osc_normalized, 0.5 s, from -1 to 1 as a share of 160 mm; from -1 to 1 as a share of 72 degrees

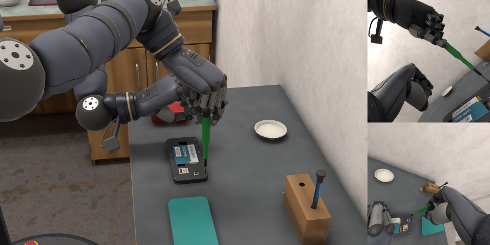R 494 -148 1019, 3 -7 -100, 96 -29 5, 1, tips 13 38 124, 15 62 125, 7 45 62, -10 43 56, -21 40 52. L 490 -35 961, 83 26 -49, -51 2 -86, 0, tips 21 -44 81, 17 -48 124, 6 -44 74, -10 -40 66, -23 -38 60. Base. Camera 509 -868 1489, -6 83 -56, 100 7 -1

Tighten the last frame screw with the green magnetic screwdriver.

[0.002, -0.005, 0.039, 0.000, 0.000, 0.000, 1.00, 0.000, 0.000, 0.000, 0.000, 0.000, 0.000, 0.000, 0.000, 0.000, 0.000, 0.000, 0.000, 0.000, 0.000, 0.000, 0.000, 0.000, 0.000, 0.000, 0.000, 0.000, 1.00, 0.000, 0.000, 0.000, 0.000, 0.000, 0.000, 0.000, 0.000, 0.000, 0.000, 0.000, 0.000, 0.000, 0.000, 0.000, 0.000, 0.000, 0.000]
